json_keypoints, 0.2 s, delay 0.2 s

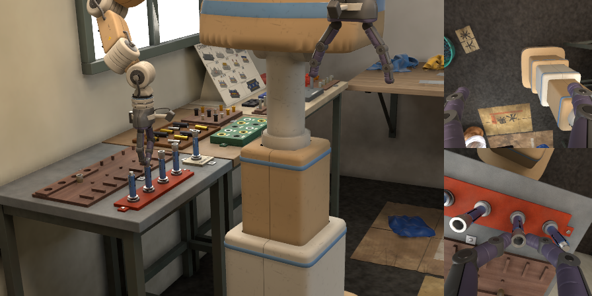R 130 -368 96, 1 0 -100, 94 34 1, 13, tips 0 -15 145, 0 15 146. L 294 285 415, 0 0 -100, 0 -100 0, 126, tips 0 75 146, 0 -74 147. Base. Camera 1383 713 641, -79 -53 -30, -54 84 -3
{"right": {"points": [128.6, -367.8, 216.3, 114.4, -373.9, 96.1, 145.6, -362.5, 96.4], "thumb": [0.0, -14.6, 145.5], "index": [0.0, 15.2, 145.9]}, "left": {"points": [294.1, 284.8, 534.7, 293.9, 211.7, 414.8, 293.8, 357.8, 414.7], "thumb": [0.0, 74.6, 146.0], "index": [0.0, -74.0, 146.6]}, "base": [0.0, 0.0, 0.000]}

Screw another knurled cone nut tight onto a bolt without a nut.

{"right": {"points": [128.1, -367.9, 217.1, 120.0, -367.9, 96.9, 140.0, -367.6, 97.2], "thumb": [0.0, 7.5, 134.7], "index": [0.0, -17.3, 128.3]}, "left": {"points": [293.8, 285.0, 534.7, 293.8, 211.8, 414.8, 293.7, 357.9, 414.6]}}
